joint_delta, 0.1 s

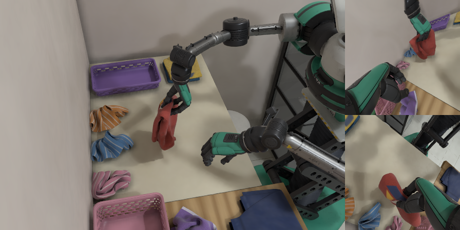R joints 93 15 -73 61 75 -98 -131, 639 -81 967, 65 -5 -75, -75 7 -66, 2, tips 17 36 126, 22 53 126, 4 54 126, -12 45 121, -28 49 110. L joints 74 67 -56 111 81 -59 7, 542 206 1004, 11 -9 -99, -81 57 -14, 20, tips 15 -30 125, 21 -64 125, 4 -65 125, -13 -65 122, -28 -67 109. Torso joints 229. Base. Camera 795 781 1772, -14 -71 -69, -98 20 0

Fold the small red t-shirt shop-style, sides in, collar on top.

R500500500501500500500498t501527490i498485494m500493497r500500500l500500500 Lt499500499i500500500m500500500r500500500l500499500 B500500500
